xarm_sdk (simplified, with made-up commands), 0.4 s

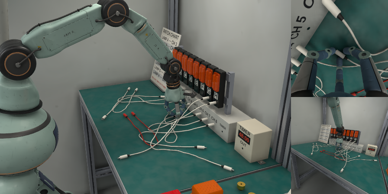R 615 55 17, 17 5 -98, -96 -22 -17, 24, tips 0 -21 147, 17 10 146, -18 10 146. Base. Camera 23 -1136 681, 32 86 -40, 94 -35 -2
arm.set_servo_cartesian([615.4, 55.1, 16.7, -170.0, 0.4, -76.9])
arm.set_gripper_position(146)
arm.move_thumb(0.0, -20.6, 146.6)
arm.move_index(17.3, 9.7, 146.4)
arm.move_middle(-17.6, 10.1, 146.4)
base.move(0.0, 0.0, 0.0)

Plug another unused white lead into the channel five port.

arm.set_servo_cartesian([614.7, 55.0, 15.0, -170.0, 0.4, -76.9])
arm.set_gripper_position(97)
arm.move_thumb(0.0, -20.9, 146.7)
arm.move_index(11.2, 6.7, 146.6)
arm.move_middle(-11.4, 5.9, 146.6)
